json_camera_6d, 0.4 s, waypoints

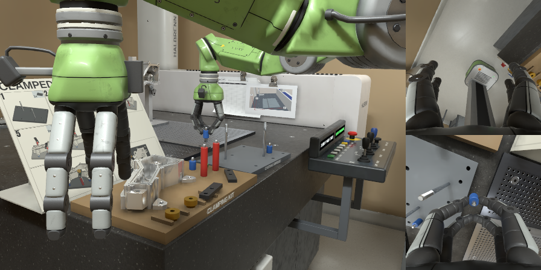R 16 -18 1119, -2 98 20, -97 -7 25, 12, tips 18 -13 146, 18 16 146, -18 4 142, -18 -6 142. L -110 59 364, -2 98 20, -9 -20 98, 126, tips 18 74 147, 18 -74 147, -18 -74 147, -18 74 147. Base. Camera 1157, 2 -98 -20
{"right": {"position": [0.016, -0.018, 1.119], "rotation": [-0.260, 0.188, -0.947, -0.965, -0.068, 0.251], "gripper": 0.012, "thumb": [0.018, -0.013, 0.146], "index": [0.018, 0.016, 0.146], "middle": [-0.018, 0.004, 0.142], "ring": [-0.018, -0.006, 0.142]}, "left": {"position": [-0.110, 0.059, 0.364], "rotation": [-0.996, -0.001, -0.090, -0.088, -0.201, 0.976], "gripper": 0.126, "thumb": [0.018, 0.074, 0.147], "index": [0.018, -0.074, 0.147], "middle": [-0.018, -0.074, 0.147], "ring": [-0.018, 0.074, 0.147]}, "base": [0.000, 0.000, 0.000]}

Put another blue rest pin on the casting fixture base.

{"right": {"position": [0.092, -0.018, 1.145], "rotation": [-0.240, 0.188, -0.953, -0.971, -0.061, 0.232], "gripper": 0.000, "thumb": [0.018, 0.010, 0.135], "index": [0.018, -0.016, 0.130], "middle": [-0.018, -0.017, 0.130], "ring": [-0.018, 0.016, 0.130]}, "left": {"position": [-0.109, 0.058, 0.363], "rotation": [-0.996, -0.001, -0.090, -0.088, -0.201, 0.976], "gripper": 0.126, "thumb": [0.018, 0.074, 0.147], "index": [0.018, -0.074, 0.147], "middle": [-0.018, -0.074, 0.147], "ring": [-0.018, 0.074, 0.147]}, "base": [0.000, 0.000, 0.000]}
